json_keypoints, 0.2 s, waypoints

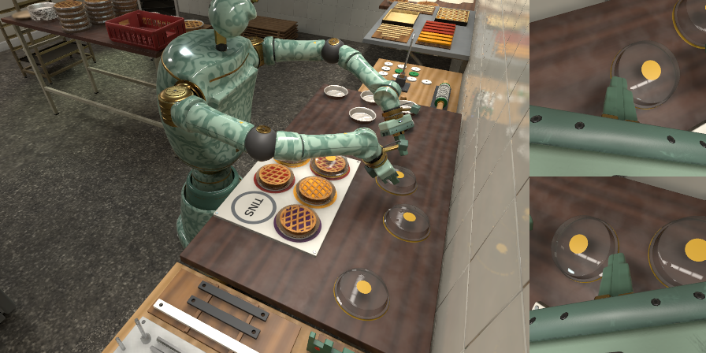R 750 -39 77, 53 38 -76, 58 -82 0, 0. L 750 128 77, 53 -36 -77, -57 -82 -1, 0. Base. Camera 741 -937 790, -34 67 -66, 89 45 0
{"right": {"points": [686.7, -84.1, 167.9, 744.6, -30.4, 77.0, 756.2, -46.7, 76.9]}, "left": {"points": [686.9, 170.5, 169.0, 744.6, 119.4, 76.5, 756.0, 135.9, 76.6]}, "base": [0.0, 0.0, 0.000]}

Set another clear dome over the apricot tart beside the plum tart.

{"right": {"points": [686.4, -83.3, 168.1, 744.3, -29.7, 77.2, 755.9, -46.1, 77.1]}, "left": {"points": [686.7, 171.3, 169.0, 744.4, 120.0, 76.5, 755.8, 136.5, 76.7]}, "base": [-0.1, 0.4, 0.000]}
